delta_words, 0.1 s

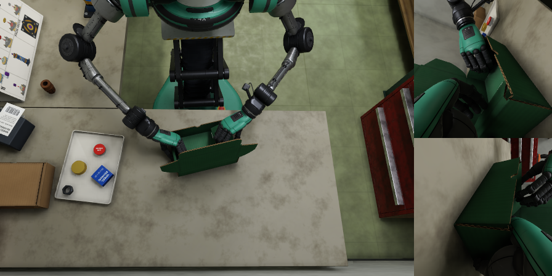R -89 1092 309, 14 74 -66, 98 1 21, 4, tips 16 41 123, 21 59 123, 4 60 124, -13 60 122, -27 61 109. L 107 1050 362, -6 85 -52, 95 21 24, 42, tips 12 -17 124, 21 -73 125, 4 -74 124, -13 -72 122, -28 -74 109. Base. Camera 1111, 3 94 34, 100 -3 0

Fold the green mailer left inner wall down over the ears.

R right 1 down 15 near 1 tipnear 1 ccw 1 tipright 1 close 4t503531483i499490497m500495498r501497499l500500500 L right 3 down 17 near 7 tipright 7 close 19t504482497i500504499m500500500r500500500l500500500
